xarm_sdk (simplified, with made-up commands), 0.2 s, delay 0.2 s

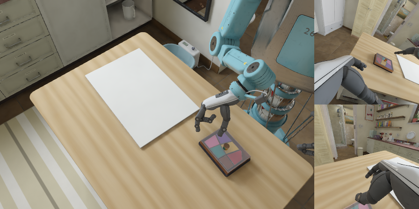R 453 -208 948, 58 13 -80, 24 -97 1, 34, tips 15 13 124, 16 81 125, 6 43 74. L 308 69 939, -21 -85 -49, -93 2 36, 96, tips 15 12 123, 21 -106 124, 4 -106 125. Base. Camera 879 -169 1667, -50 -26 -82, -46 89 0
right.set_servo_cartesian([452.6, -208.2, 948.0, 179.1, -36.7, 14.6])
right.set_gripper_position(304)
right.move_thumb(15.3, 12.7, 124.5)
right.move_index(15.5, 80.9, 125.4)
right.move_middle(6.2, 43.1, 73.9)
left.set_servo_cartesian([307.8, 69.4, 939.1, 143.6, -52.5, -61.2])
left.set_gripper_position(850)
left.move_thumb(15.1, 11.9, 123.1)
left.move_index(21.2, -105.6, 124.3)
left.move_middle(4.1, -106.2, 125.3)
base.move(0.0, 0.0, 0.0)

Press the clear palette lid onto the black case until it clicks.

right.set_servo_cartesian([461.3, -242.1, 964.3, 178.9, -36.7, 14.6])
right.set_gripper_position(305)
right.move_thumb(15.4, 12.6, 124.5)
right.move_index(15.5, 81.2, 125.4)
right.move_middle(6.2, 43.2, 74.1)
left.set_servo_cartesian([307.8, 69.6, 939.0, 143.6, -52.5, -61.1])
base.move(0.0, -0.1, 0.0)
